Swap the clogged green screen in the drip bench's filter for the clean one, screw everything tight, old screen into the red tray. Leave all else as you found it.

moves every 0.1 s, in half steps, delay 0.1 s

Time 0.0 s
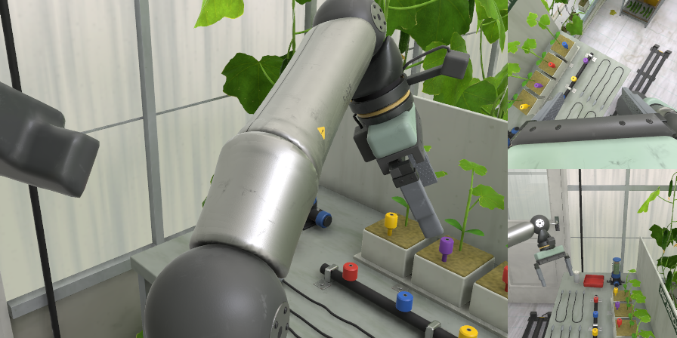C524 R553580412547588495481505402110e495562336

hold
B500502500
B500508500
B500517500
B500525500
B500533500
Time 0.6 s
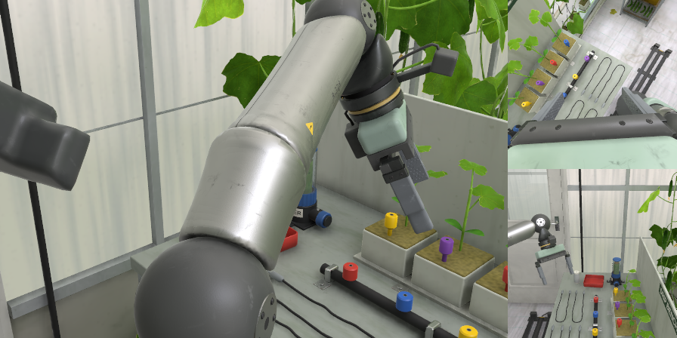C524 R550580415547588495481505402110e493562339

B500540500
B500546501
B499552501
B499557500
B500562500
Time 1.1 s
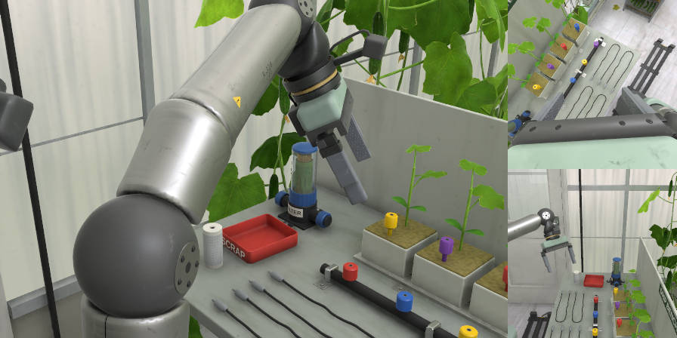C524 R533580434547588495481505402110e477562356

B500565501
B500568501
B500569500
B500570500
B500569501
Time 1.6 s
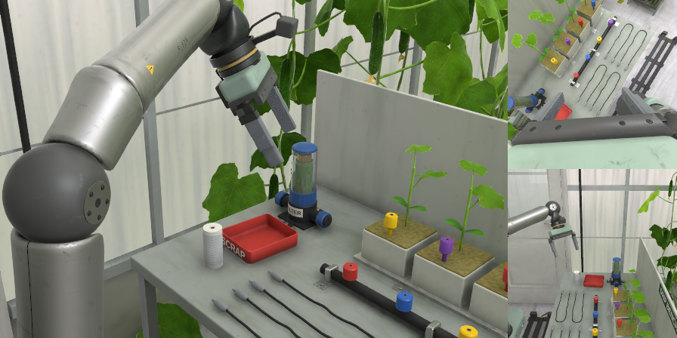C524 R509580461547588495481505402110e453562383

B500568501
B500566500
B500563500
B500559500
B500554500
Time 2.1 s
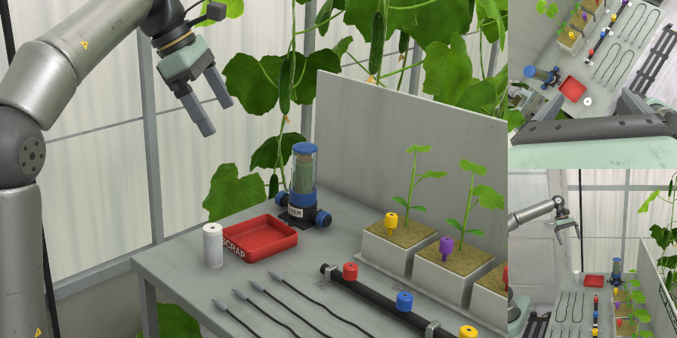C524 R484580489547588495481505402110e428562411

B500548501
B500542501
B500535500
B500527500
B500519500
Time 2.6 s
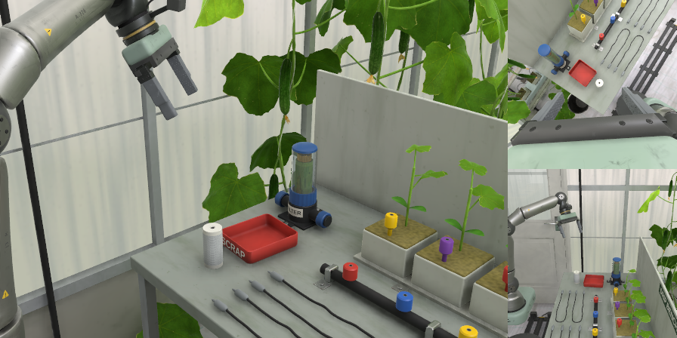C524 R468580506547588495481505402110e411562430

B500511500
hold
hold
hold
hold
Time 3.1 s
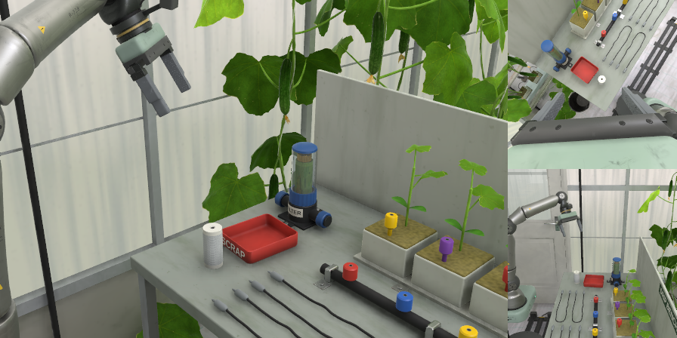C524 R466580509547588495481505402110e408562434

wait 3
Re498492496
R500502500e498484493
Re498482493
Re498482493
Re498478493
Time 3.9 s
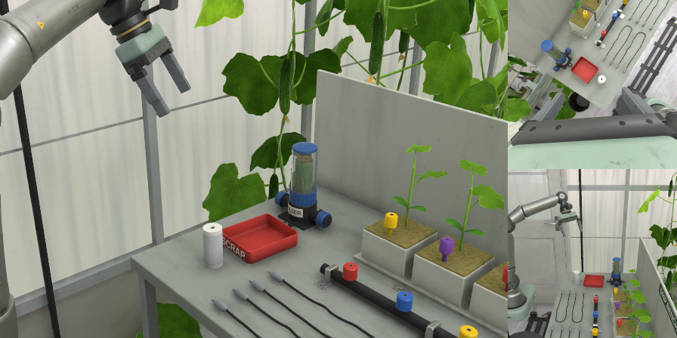C524 R466580509547588495481505402110e407560433

Re497474492
Re498470490
Re498468490
Re497466492
Re497464492
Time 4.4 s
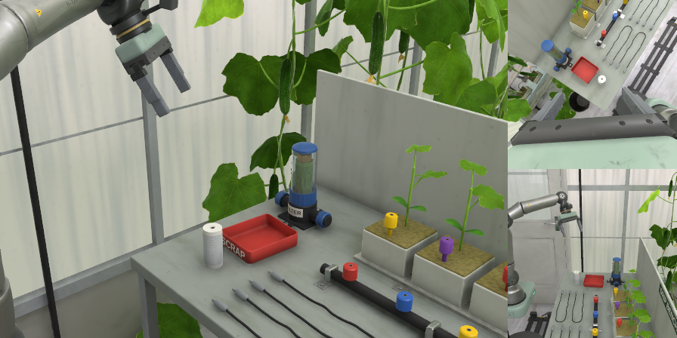C524 R465580509547588495481505402110e407552430

Re497460492
Re497458492
Re498458493
Re500458494
Re498458496
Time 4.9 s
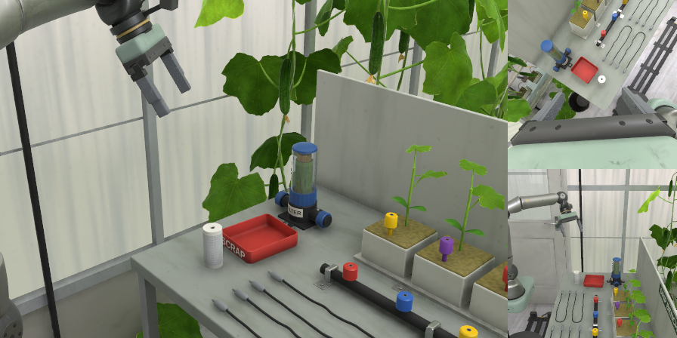C524 R466580509547588495481505402110e406541428

Re498458496
Re500458497
Re500458500
Re500458500
Re500458500
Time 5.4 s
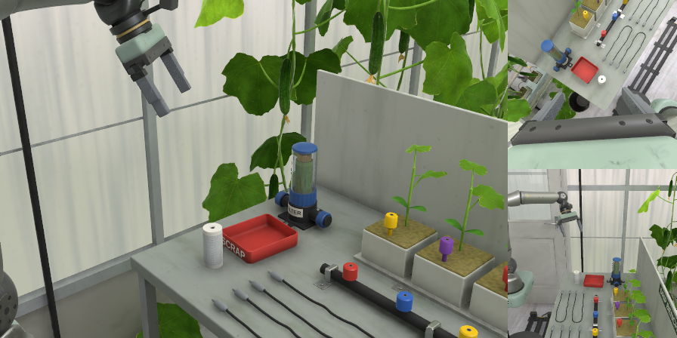C524 R466580509547588495481505402110e406530427

Re501458501
Re500458503
Re502458504
Re502458504
Re502458507
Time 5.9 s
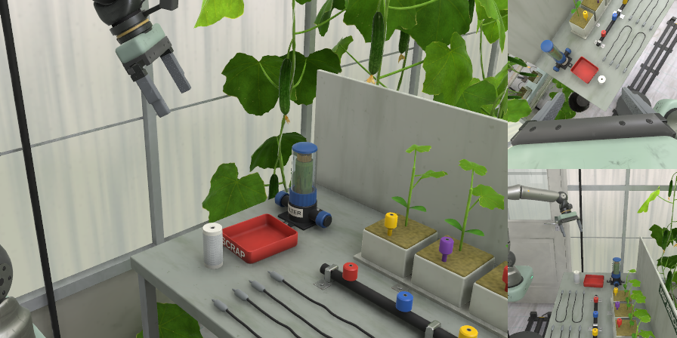C524 R466580509547588495481505402110e406518428

Re502458507
Re502458507
Re503462508
Re502468507
Re502474507
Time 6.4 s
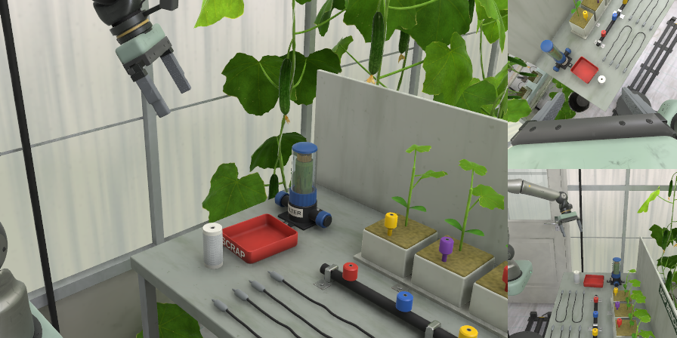C524 R466580509547588495481505402110e407507430

R500498500e503478506
Re502482504
Re502484504
hold
Re500490503
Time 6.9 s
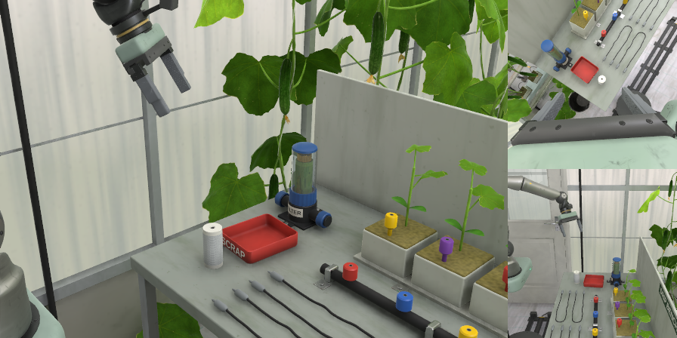C524 R466580509547588495481505402110e407500432

hold
hold
hold
hold
R511502505510518501497
R523508514521540504491
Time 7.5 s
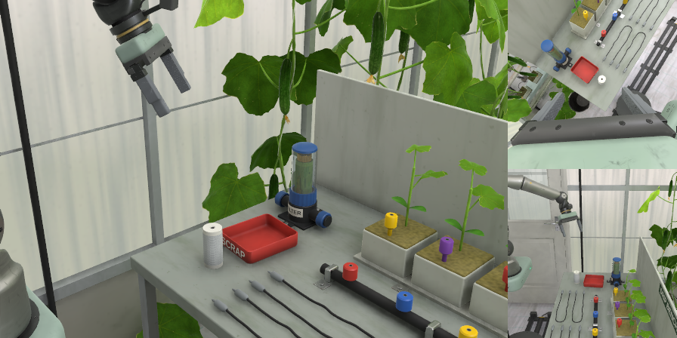C524 R466580509547588495481505402110e407500432

R537516522531564505500
R547522526541582506495
R554524530545594508500
R557524530544600509495
R556524534541600509500
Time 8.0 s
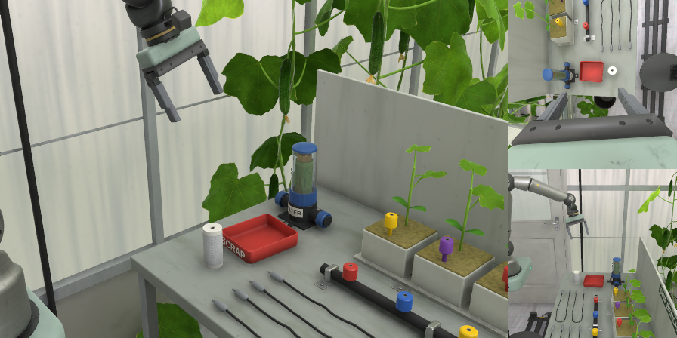C524 R476585515539592496427529439096e412502443

R556524531538602509496
R556524531536604509500
R556524531534604508497
R556524531531604508500
R556524531529606511500
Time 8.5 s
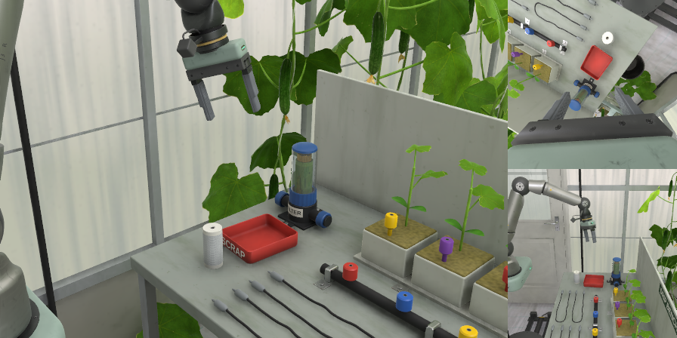C524 R492591524527596497411526537084e420508459

R557524533526608511500
R557524533521608509496
R556524531520608508500
R556524531519608510500
R556524531516608512500
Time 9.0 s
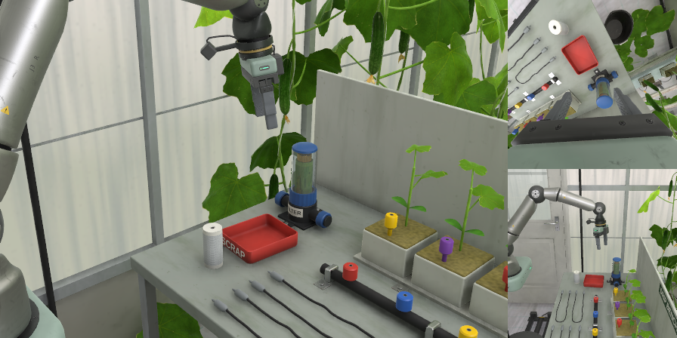C524 R507598533515599497487505599080e432521477

R556524531513608512500
R553524531510604510500
R547520529506594508500
R536516520503572508500
R526510514503546506500
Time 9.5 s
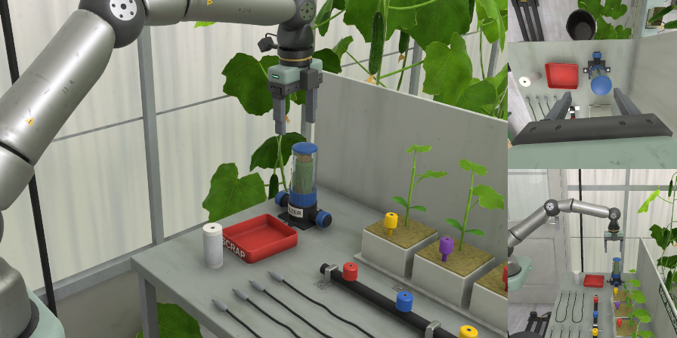C524 R522604542503600499576499565080e447541488

R511504505501524501500
R503502503
R500500503500502500500
hold
hold
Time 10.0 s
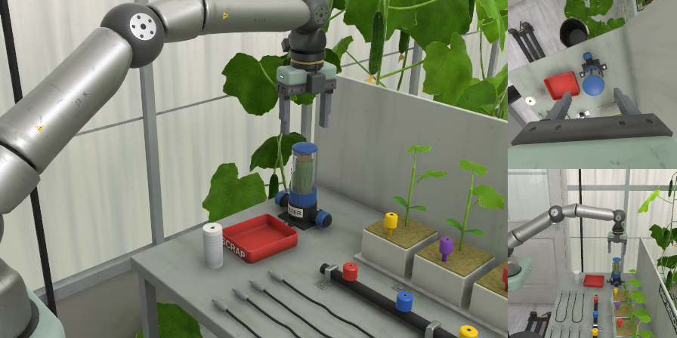C524 R525606543500600500589500546080e452547490

hold
R500514500500522500496
R501532501500550500492
R503552503500580500500
R503564503501602499496
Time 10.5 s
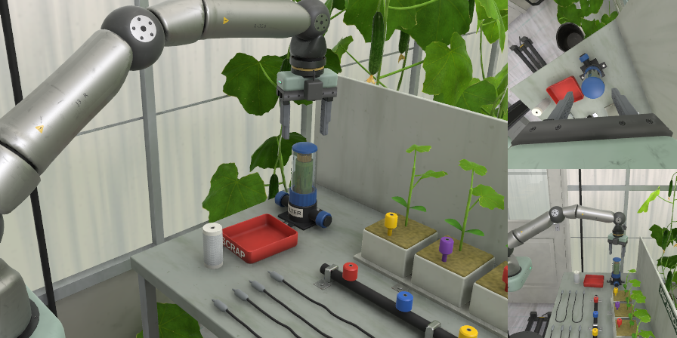C524 R525611544500600500598500522072e452548491

R501570501501610499500
R500564500500606500500
R501550499500584500500
R501534499500556500500
R499516501500528500500
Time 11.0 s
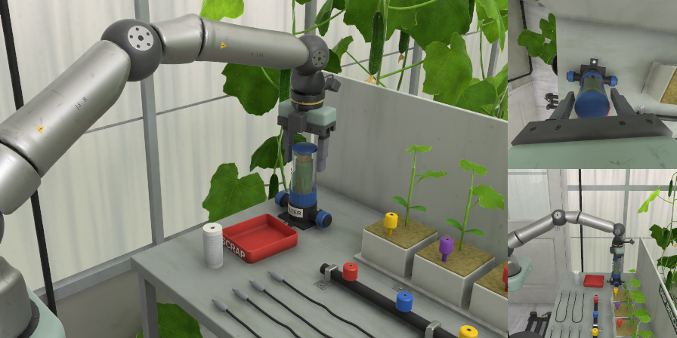C524 R526627544500600500578500437068e450554496

R500504500500510500472
R500500500
hold
hold
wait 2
R500500500500472500500e497500503
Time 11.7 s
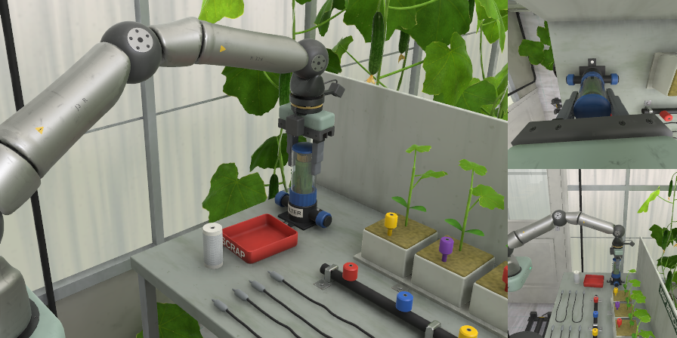C524 R526628544500600500572500431052e450555497

R500500500500440500500
R500500500500414500500
R500500500500400500500
R500500500500392500500
R500500500500392500500
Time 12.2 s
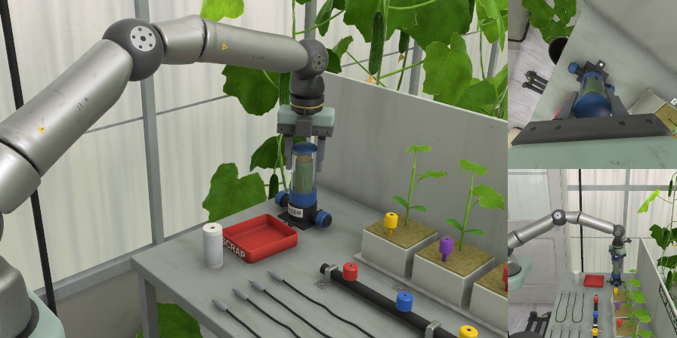C524 R526628544500600500600500492052e451554496

R500500500500392500500
R500500500500392500500
R500500500500392500500
R500500500500392500500
R501500501500392500500
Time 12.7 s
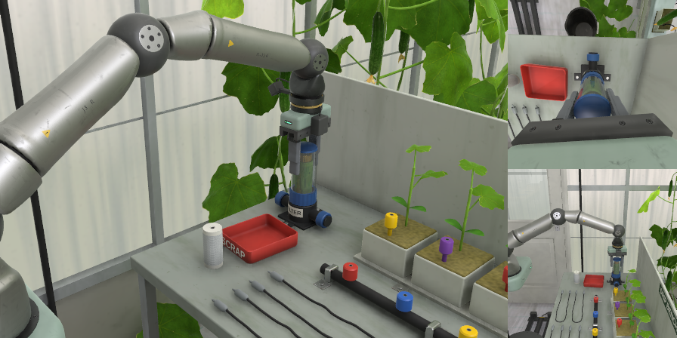C524 R526628544500600500558500581052e454551492

R501500501500392500500
R501500501500392500500
R501500501501390501500
R501500501500390500500e510498490
R501500501500392500500
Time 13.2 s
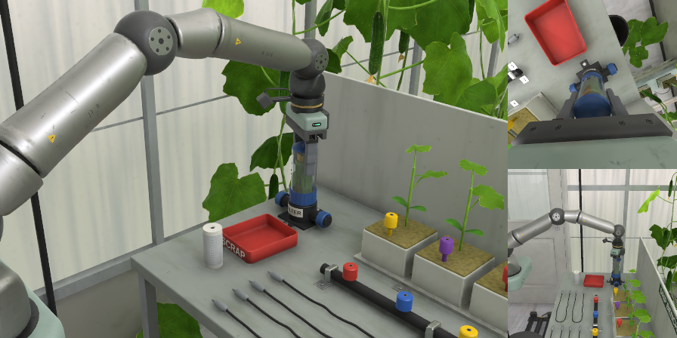C524 R526628544500600500460500592052e458549488

R501500501500392500500
R501500501500392500500
R501500501500392500500
R501500501500392500500
R501500501500392500500
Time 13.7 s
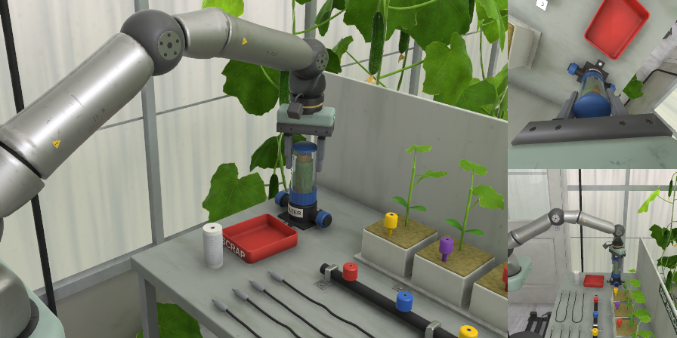C524 R526628544500600500400500503052e462548483

R501500501500392500500
R501500501500392500500
R501500501500392500500
R500500503500392500500
R500500500500392500500
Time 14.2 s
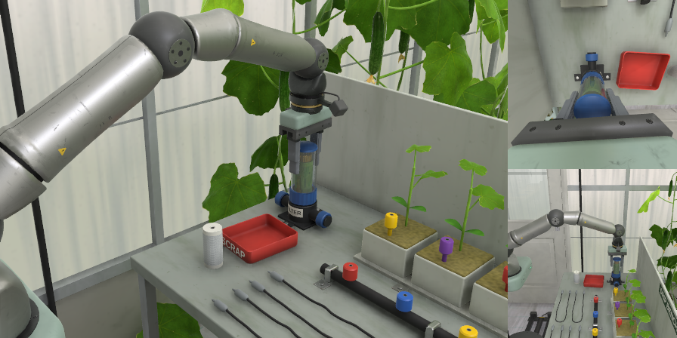C524 R526628544500600500446500416052e466548479

R500500500500392500500
R500500500500396500500
R500500500500410500500
R500500500500430500510
R500500500500460500500
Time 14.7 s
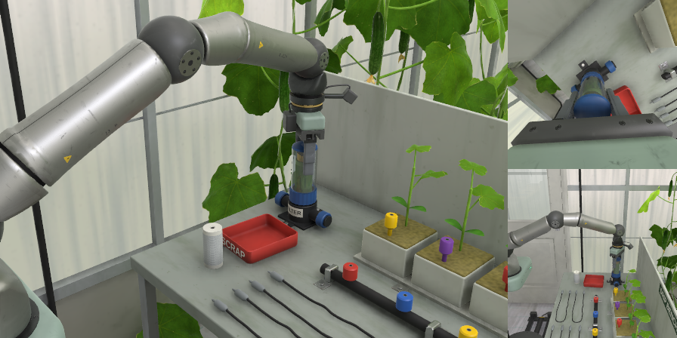C524 R526627544500600500530500405052e469549476

hold
R499500501
hold
hold
hold
R500500500500526500500
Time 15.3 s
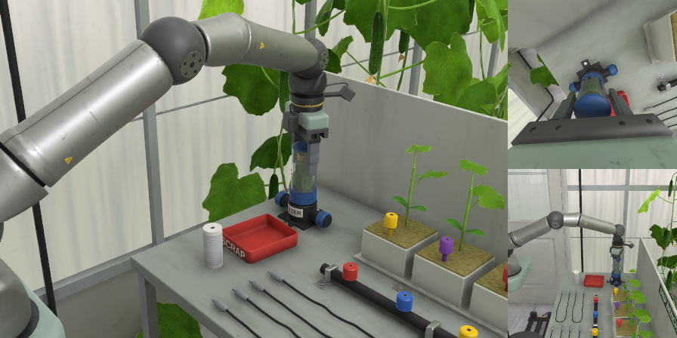C524 R526627544500600500536500407062e470549475

R500500500500556500500e486496512
R500500500500580500500
R500500500500596500500
R501500499500602500500
R500500500500604500500
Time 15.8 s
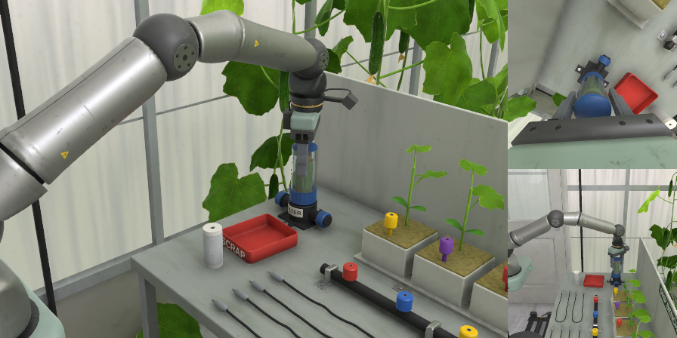C524 R526628544500600500471500404062e467548478

R500500500500604500500
R500500500500604500500
R500500500500604500500
R500500500499604501500
R500500500499604501500
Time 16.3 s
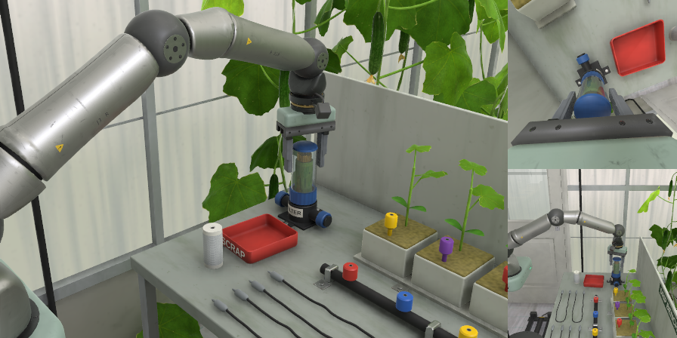C524 R526627544500600500404500472062e463548481

R500500500500604500500
R500500500500604500500
R500500500500604500500
R500500500500604500500
R500498500500604500500
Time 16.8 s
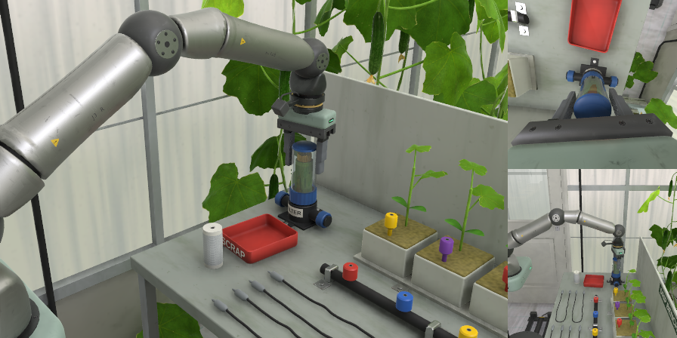C524 R526628544500600500424500565062e460549485

R500500500500604500500
R500502500500604500500
R500500500500604500500
R500500500499604501500
R500500500500604500500e485508519
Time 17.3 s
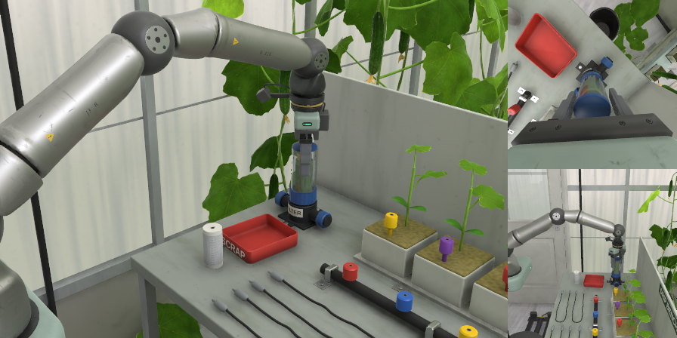C524 R526627544500600500523500597062e456550489

R500500500500604500500
R499500501500604500500
R500502500500604500500
R500500500500604500500
R500500500500602500500
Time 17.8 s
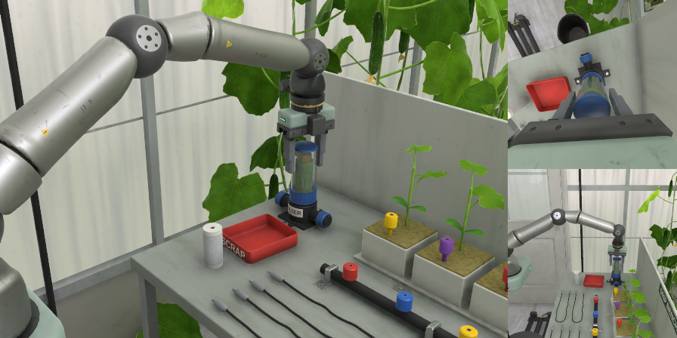C524 R526627544500600500590500543062e453552493

R501500499500586500500
R500500500500566500500
R500500500500538500500
hold
hold
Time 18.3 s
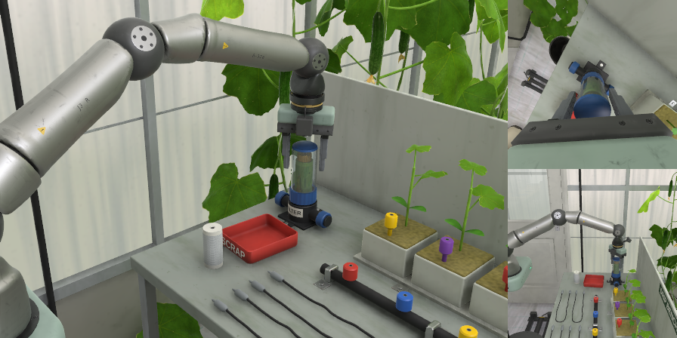C524 R526627544500600500599500484062e451553495

R500500500500500500478
hold
hold
hold
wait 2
R500500500500472500500
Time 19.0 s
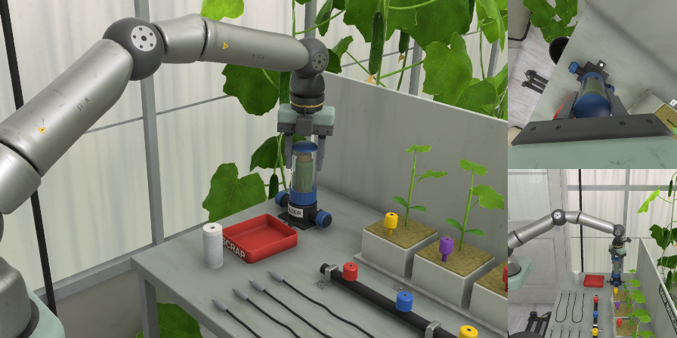C524 R526627544500600500599500484052e451553495

R500500500500444500500
R500500500500420500500
R500500500500404500500
R500500500500398500500
R500500500500396500500e505494491
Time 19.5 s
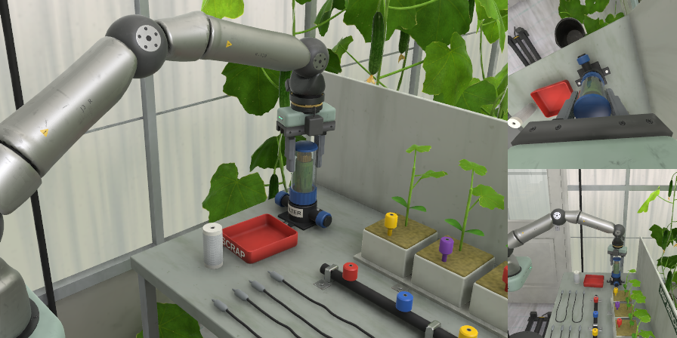C524 R526627544500600500588500548052e453552493

R500500500500396500500
R501500501500396500500
R503500500500394500500
R501500501500394500500
R501500501500396500500
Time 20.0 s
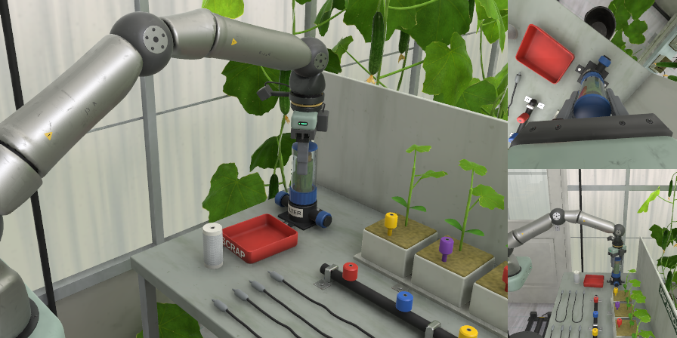C524 R525627544500600500507500600052e456550490

R501500501500396500500
R501500501500396500500
R501500501500396500500
R501500501500396500500
R501500501500396500500
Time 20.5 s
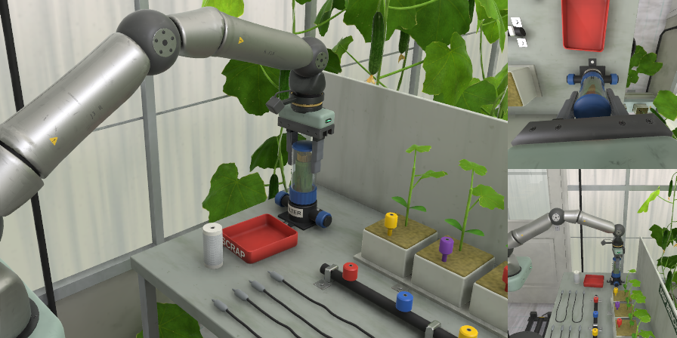C524 R526627544500600499421500561052e459548486

R501500501500396500500
R501500501500394500500
R501500501500394500500
R500500503500396500500
R500500503500396500500e508502491
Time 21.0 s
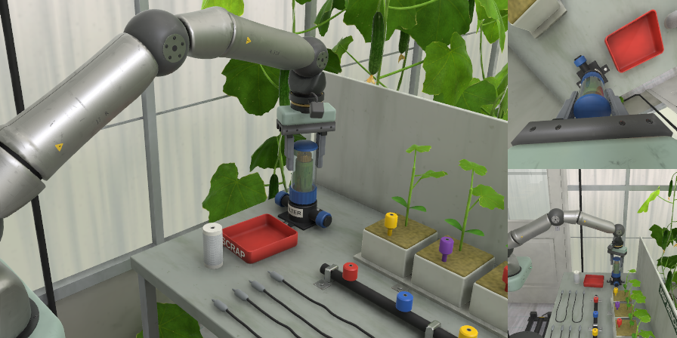C524 R526627544500600500406500467052e463548482

R500500503500396500500
R499500501500396500500
R499500501500396500500
R499500501500396500500
R500500500500398500500
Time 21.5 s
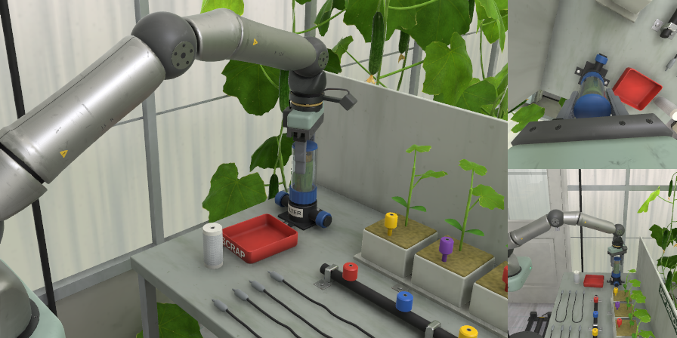C524 R526627544500600500476500403052e466548478

R500500500500412500500
R500500500500432500510
R500500500500462500500
hold
R500500500
